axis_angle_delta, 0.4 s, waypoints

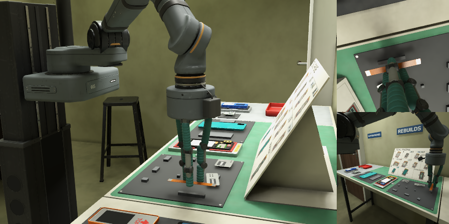R 559 -295 41, 1 -1 -100, -87 -50 0, 20. Base. Camera 781 -1026 358, -34 91 -22, 94 34 -3

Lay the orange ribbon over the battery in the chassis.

position: -2.8 14.2 1.3; rotation: 0.39 0.89 -0.24 0.1; gripper: 1.8
